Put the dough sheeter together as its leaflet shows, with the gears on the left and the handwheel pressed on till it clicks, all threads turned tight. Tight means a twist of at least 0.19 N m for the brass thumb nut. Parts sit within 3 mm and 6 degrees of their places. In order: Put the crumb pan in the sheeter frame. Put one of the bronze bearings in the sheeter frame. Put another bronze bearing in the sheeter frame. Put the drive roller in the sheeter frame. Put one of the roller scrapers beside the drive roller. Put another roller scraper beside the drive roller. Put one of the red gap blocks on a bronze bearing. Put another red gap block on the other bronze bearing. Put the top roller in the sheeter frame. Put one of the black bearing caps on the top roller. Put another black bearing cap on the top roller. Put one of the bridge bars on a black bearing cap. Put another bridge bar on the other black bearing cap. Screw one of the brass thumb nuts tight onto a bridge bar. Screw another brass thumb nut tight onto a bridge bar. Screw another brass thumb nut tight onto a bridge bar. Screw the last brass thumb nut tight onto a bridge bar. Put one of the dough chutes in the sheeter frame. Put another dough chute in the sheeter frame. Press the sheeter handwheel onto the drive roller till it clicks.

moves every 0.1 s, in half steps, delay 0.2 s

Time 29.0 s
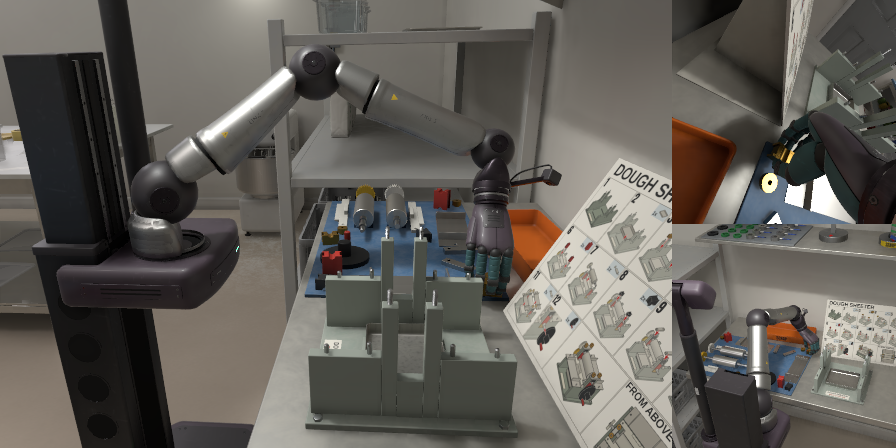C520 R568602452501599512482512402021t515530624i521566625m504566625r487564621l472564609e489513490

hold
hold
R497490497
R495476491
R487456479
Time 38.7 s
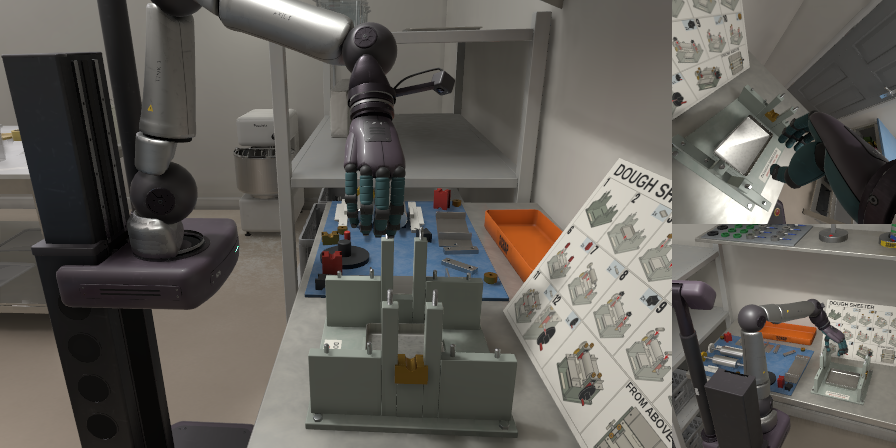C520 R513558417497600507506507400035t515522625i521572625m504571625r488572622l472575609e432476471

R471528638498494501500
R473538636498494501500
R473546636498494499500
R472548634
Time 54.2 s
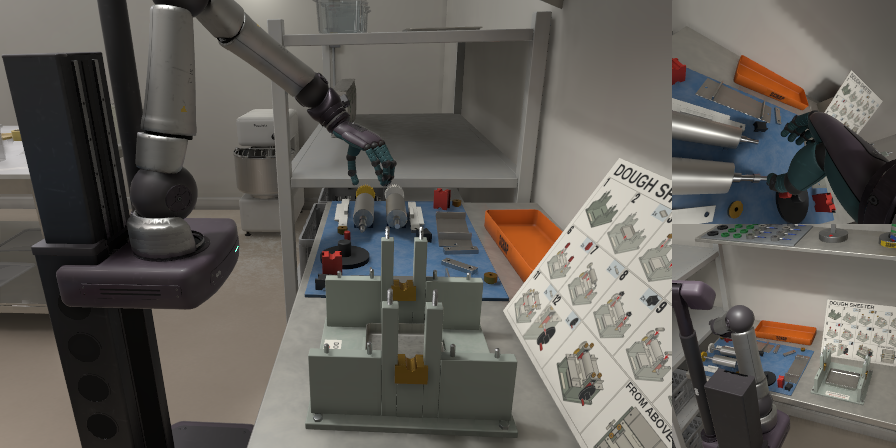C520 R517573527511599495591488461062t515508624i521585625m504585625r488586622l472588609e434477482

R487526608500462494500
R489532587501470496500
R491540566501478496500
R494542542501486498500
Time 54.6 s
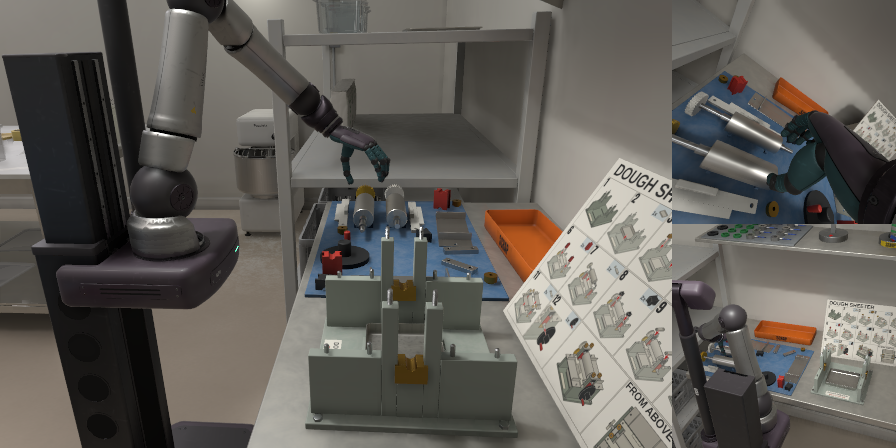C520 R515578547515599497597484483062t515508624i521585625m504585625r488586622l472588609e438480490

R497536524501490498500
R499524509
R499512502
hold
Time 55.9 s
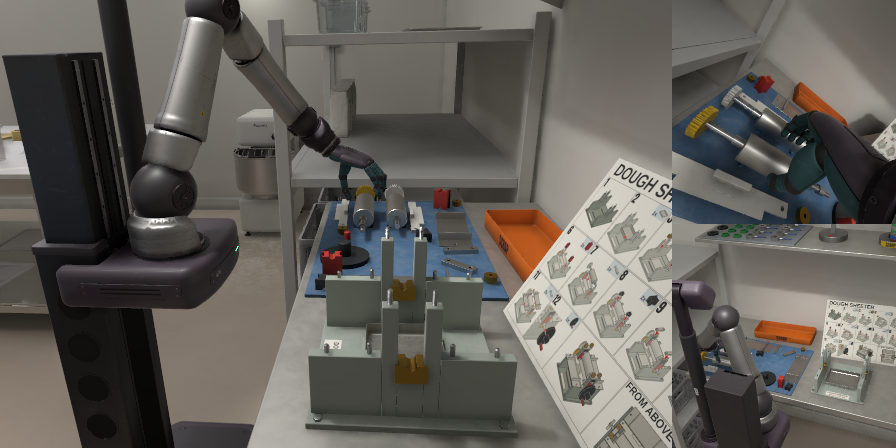C520 R514592555517599498598483492062t515508624i521585625m504585625r488586622l472588609e443485501

R499530498
R498518499
hold
hold
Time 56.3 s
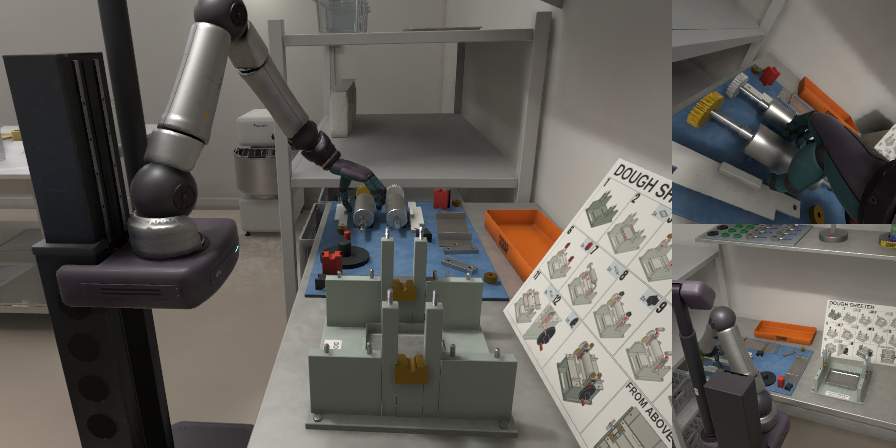C520 R514599555517599498598483492062t515508624i521585625m504585625r488586622l472588609e445488506

hold
hold
Rt500513500i500487500m500488500r500488500l500487500
hold
Rt500512500i500488500m500488500r500488500l500489500
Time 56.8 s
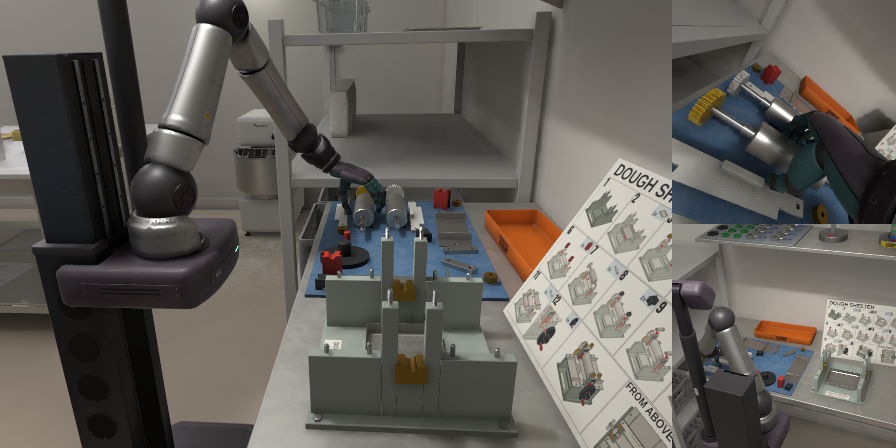C520 R514600555517599498598483492061t515509624i521585625m504585625r488586622l472587609e445488506

Rt501504500i500499500m500500499r500499500l500498500
Rt501518497i500493499m500498499r500497499
Rt503531492i499487497m500494498r500496499
Rt503533490i499484496m501492497
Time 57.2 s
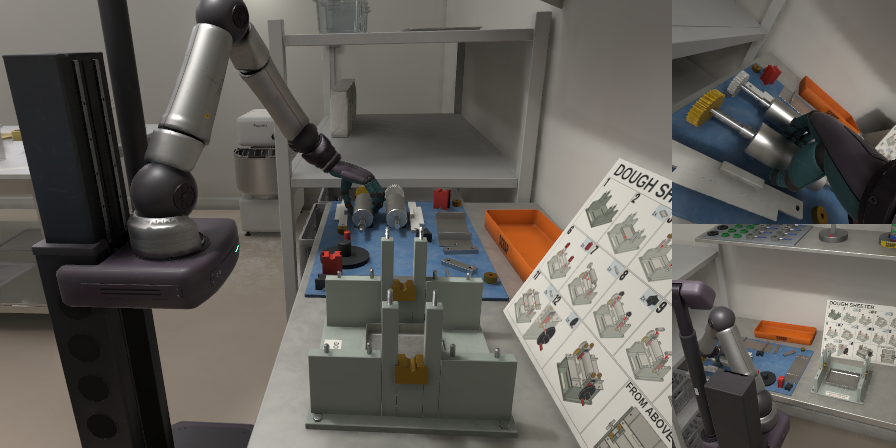C520 R514600555517599498598483492046t515516625i521576626m504577625r487577622l472575609e445488506

R499496498t503534489i499480495m501488497l500497500
R499488496t503533490
R498474494
R499456484501502502500
R500434466502500506500
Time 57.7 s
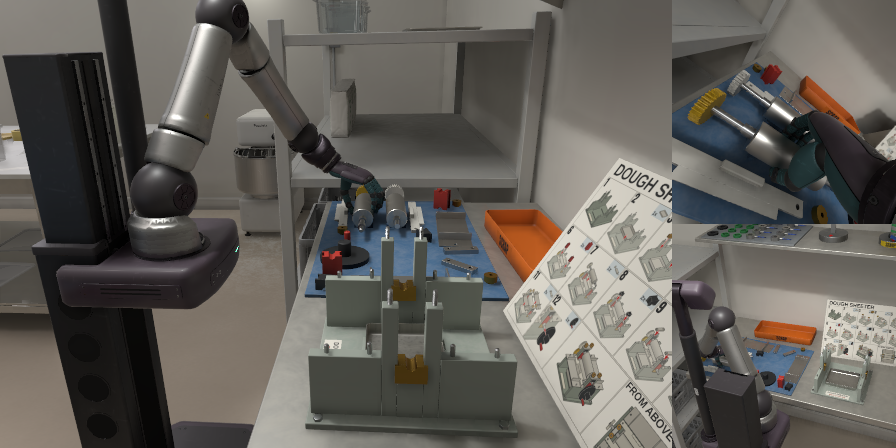C520 R514600555517599498598483492043t516518624i520576625m504576625r487577622l472574609e445488506

R504426438502500514500t501535489r501495499l500498500
R507424406502500520500
R508430383503500524500
R509434372504500526500
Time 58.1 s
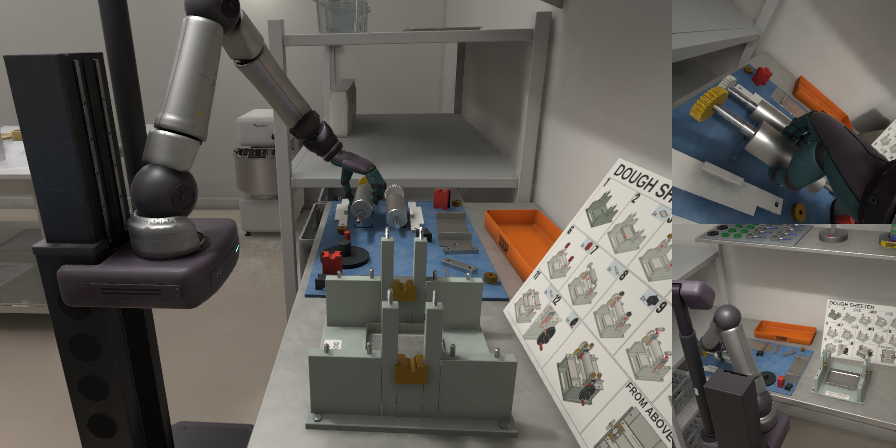C520 R514591549512599499599488492043t517518624i520576625m504576625r488576622l472573609e443484499

R508438370503500524500t499535489l501498500
R508440368501500523500
R508440368502500520500
R507442366501498518500
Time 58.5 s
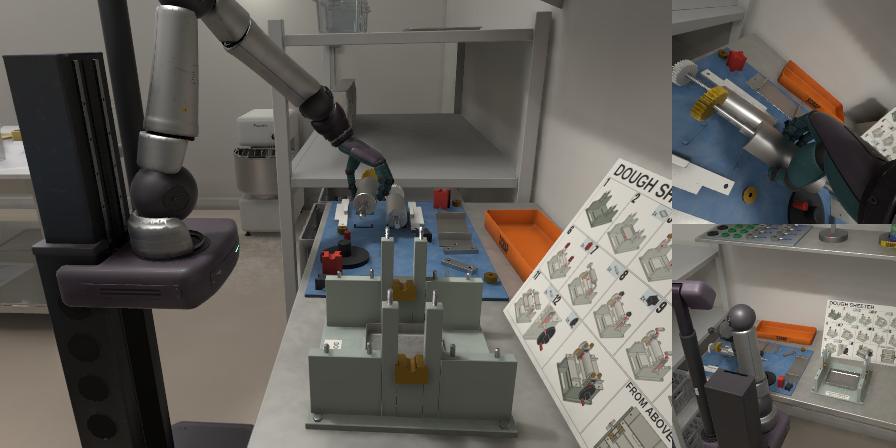C520 R516582528497600501600503491043t517518625i520576625m504576625r488576622l472572609e436478481

R508440368500498515500
R507442366500498513500
R507440366
R505442367500500506500
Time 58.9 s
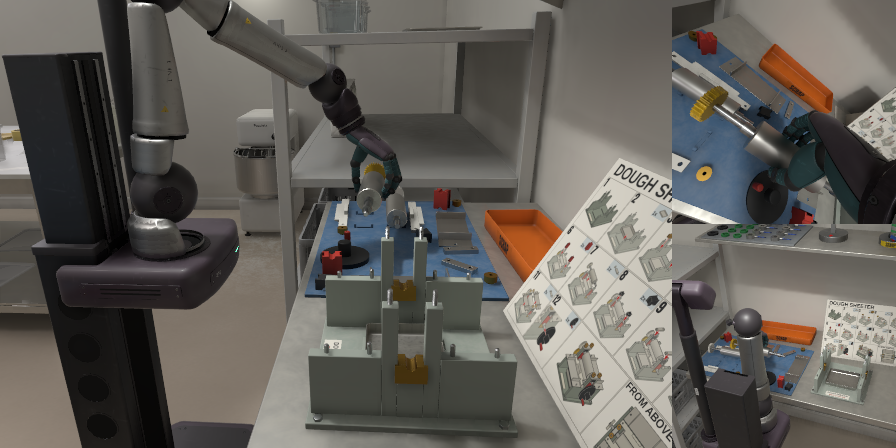C520 R517572503486599501599514492043t516518624i520576625m504576625r488576622l473572609e425475470

R505440367499500504500
R505442367t498535489i500481496m500490498
R505442365
R505446365499498498500
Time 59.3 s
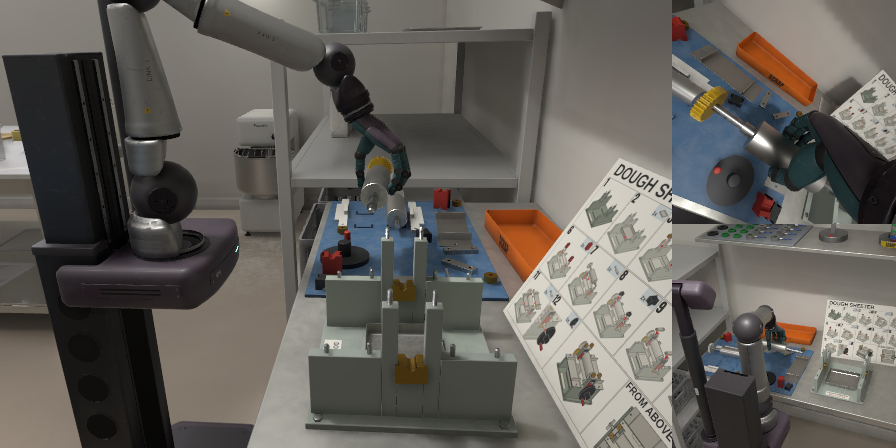C520 R518563481483599502598517491043t516518624i520576625m504576625r488576622l473572609e418475468

R504450363500498494500
R502456363500500492500
R502462361498500488500
R501470360498500486500
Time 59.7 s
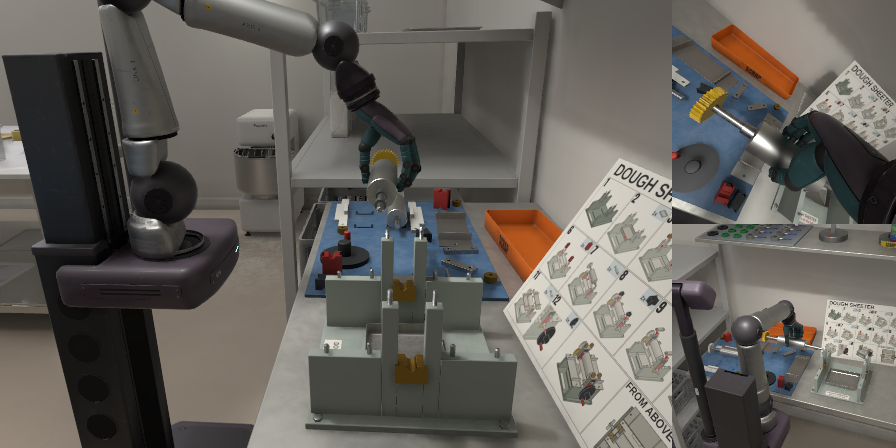C520 R519556462485599502598515492043t516518624i521576625m504576626r488576622l472573609e415475468

R502478357497500482500
R502484357498500480500
R500486358497500478500
R500486358496500474500
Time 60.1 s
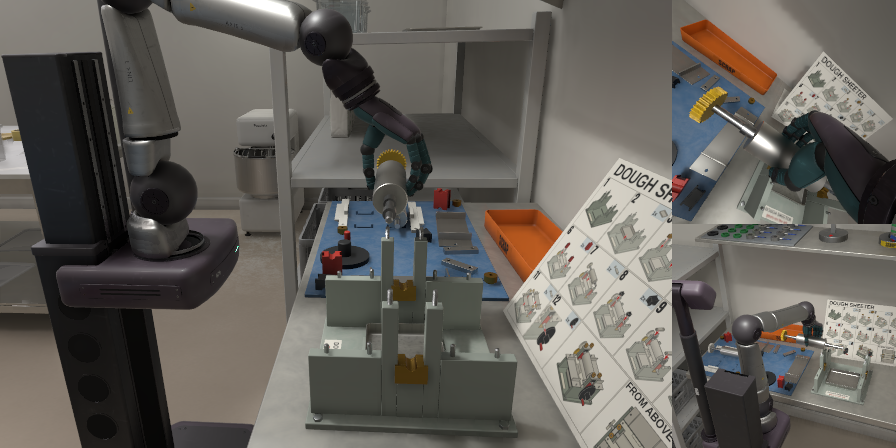C520 R520553438493600501599508492043t515518624i521576625m504576626r488576622l472573609e416475468

R499500366496500474500
R497522382496500474500
R499550406497500478500t498535489i500481496l500499500
R497578436497500484500
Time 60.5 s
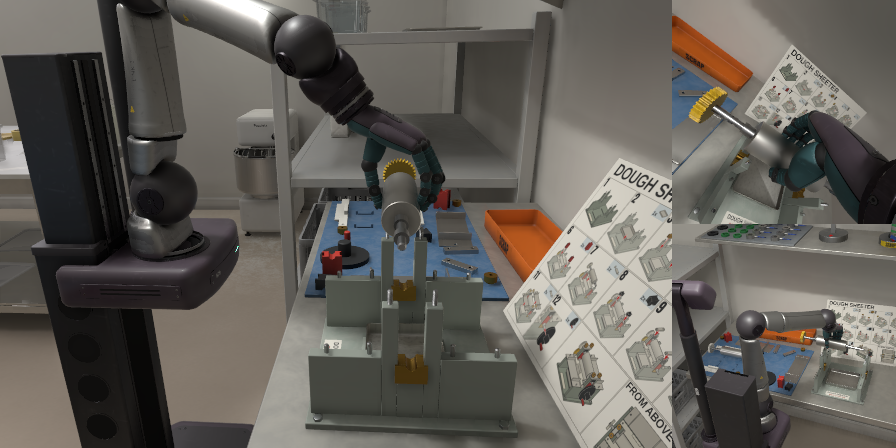C520 R521553413508600500599492492043t515518624i521576625m504576626r488576622l472573609e426475467

R498594461499500490500
R498598480498500494500
R496590489499502496500
R496576493
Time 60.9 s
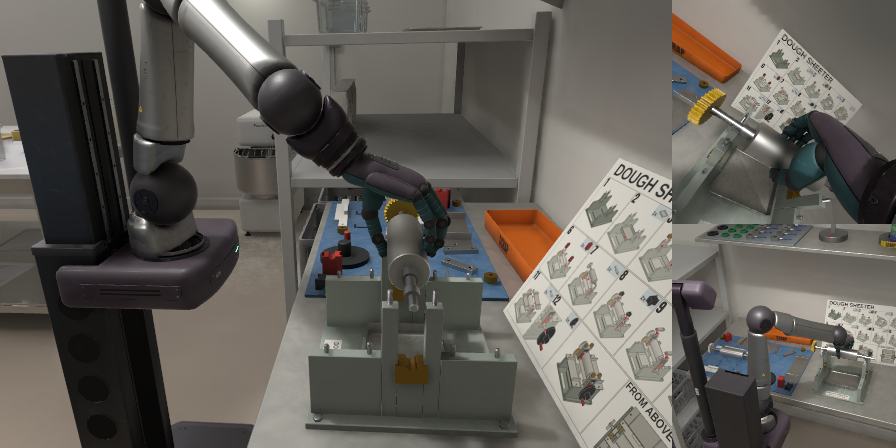C520 R521566404515599499599485492043t514518624i521575625m504576626r488576622l472573609e435477464

R497560497499500498500
R497544497499500498500
R498526499
hold
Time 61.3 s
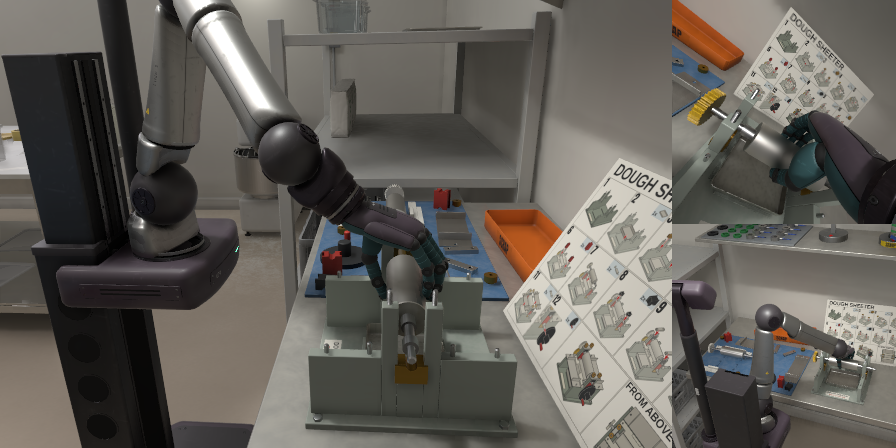C520 R521581403516599499598483492043t514518624i521575625m504576626r488576622l472574609e445479458

R499500502
hold
hold
hold
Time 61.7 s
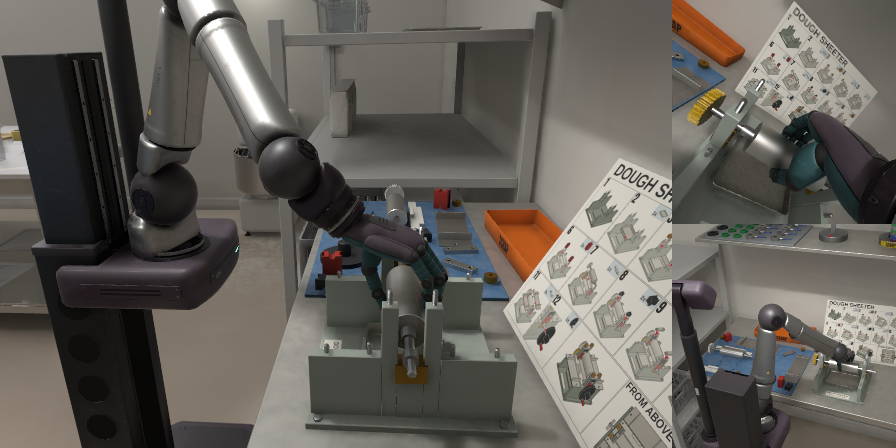C520 R521583403517599499598483492043t514518624i521575625m504576626r488576622l472574609e446480457

R496494501
hold
R498496501
R499500502
R501504502501500498500
R501506502
R499506502504500499500t501535489i500482496m501490497r500495499
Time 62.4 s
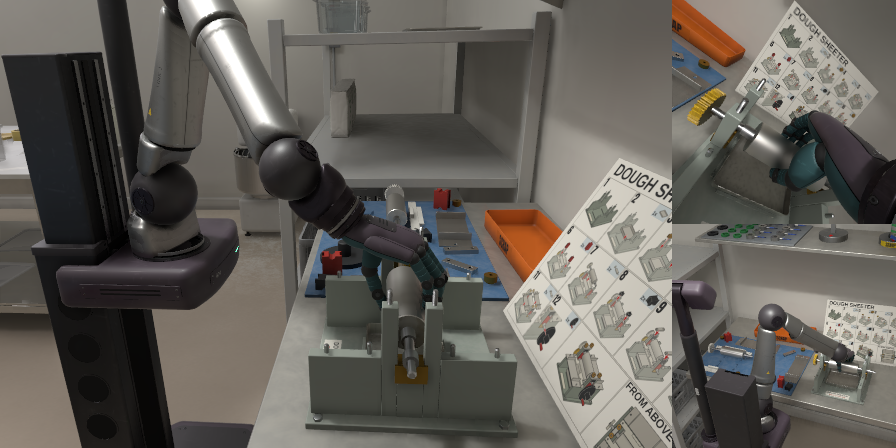C520 R521583403517599499598483492043t514518624i521575625m504576626r488576622l472574609e447480457

R498506501
R498506499
R499504496
R498504499498500499500
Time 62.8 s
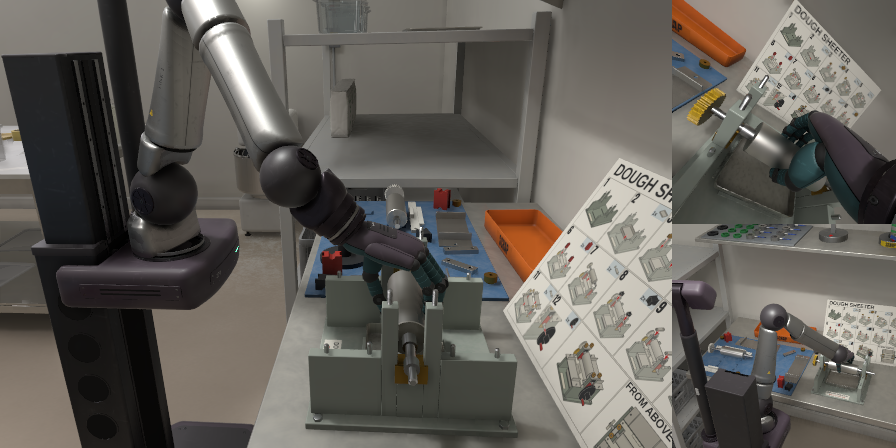C520 R522586403517598501598483492043t514518624i521575625m504576626r488576622l472574609e448481455

R498504501496500499500
R497504503494500500500
R499502502494500500500
hold
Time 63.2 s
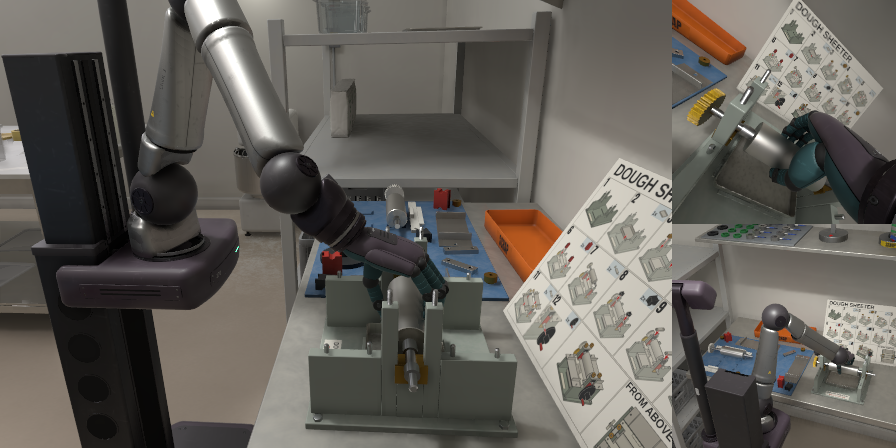C520 R522588403518598499598482492043t514517624i521575625m504576626r488577622l473574609e449481455

hold
hold
R498494501
hold
